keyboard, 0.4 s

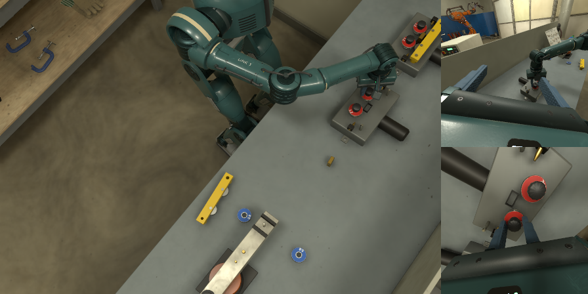R 343 1350 702, -1 100 0, -100 -1 -5, 32. L 435 1063 958, 8 16 -98, -94 34 -2, 110. Base. Camera 1438, -10 93 36, 99 11 0

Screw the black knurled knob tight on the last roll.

R> f1 q51
